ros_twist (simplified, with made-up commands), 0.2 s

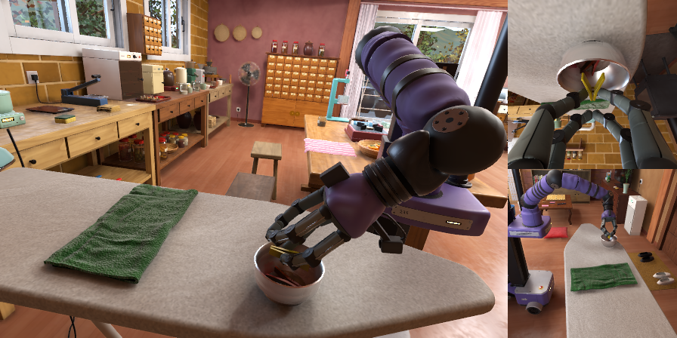R 633 -294 961, 6 -70 -71, 100 9 0, 12, tips 18 -13 147, 18 16 147, -18 6 146, -18 -6 146. Camera 972 -243 1201, -89 -27 -36, -32 94 8

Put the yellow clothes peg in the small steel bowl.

twist: {linear: {x: -0.001, y: -0.002, z: -0.077}, angular: {x: 0.00, y: 0.00, z: 0.00}}
gripper: {position: 0.000}
thumb: {thumb_x: 0.000, thumb_y: 0.000, thumb_z: 0.000}
index: {index_x: 0.000, index_y: 0.000, index_z: 0.000}
middle: {middle_x: 0.000, middle_y: 0.000, middle_z: 0.000}
ring: {ring_x: 0.000, ring_y: 0.000, ring_z: 0.000}
